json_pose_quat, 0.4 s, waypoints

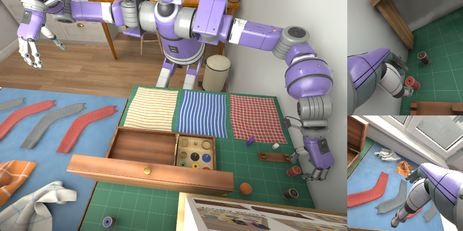R 497 -295 1038, 0 0 -100, 100 0 0, 96, tips 15 -12 123, 21 106 124, 4 106 125, -13 107 122. L 491 646 820, 5 5 -100, -76 -64 -7, 40, tips 15 -21 124, 24 -76 125, 6 -75 125, -10 -40 66. Base. Camera 818 304 1379, -55 -21 -81, -36 93 0
{"right": {"position": [0.497, -0.295, 1.038], "rotation": [0.000, 0.707, 0.707, 0.000], "gripper": 0.096, "thumb": [0.015, -0.012, 0.123], "index": [0.021, 0.106, 0.124], "middle": [0.004, 0.106, 0.125], "ring": [-0.013, 0.107, 0.122]}, "left": {"position": [0.491, 0.646, 0.820], "rotation": [0.033, -0.906, 0.422, -0.012], "gripper": 0.040, "thumb": [0.015, -0.021, 0.124], "index": [0.024, -0.076, 0.125], "middle": [0.006, -0.075, 0.125], "ring": [-0.010, -0.040, 0.066]}, "base": [0.000, 0.000, 0.000]}

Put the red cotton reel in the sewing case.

{"left": {"position": [0.491, 0.646, 0.799], "rotation": [0.034, -0.906, 0.423, -0.012], "gripper": 0.042, "thumb": [0.015, -0.019, 0.124]}}
